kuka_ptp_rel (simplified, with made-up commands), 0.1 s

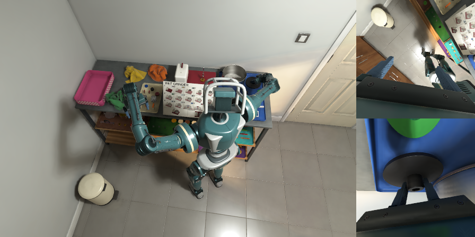R joints 60 77 -110 44 -3 34 95, 419 -705 32, 62 1 -78, -3 100 -1, 40. L joints 15 135 9 99 139 -104 13, 294 393 518, 0 0 -100, 0 -100 0, 110. Torso joints 493. Base. Camera -458 485 1578, 48 -22 -85, -48 -88 -4

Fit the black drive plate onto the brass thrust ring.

R: PTP_REL {A1 3.55, A2 2.19, A3 -0.97, A4 2.88, A5 -4.42, A6 -0.28, A7 2.95}
R: GRIP(29.6)
L: PTP_REL {A1 0.23, A2 -0.14, A3 -0.15, A4 0.04, A5 -0.09, A6 -0.08, A7 -0.07}
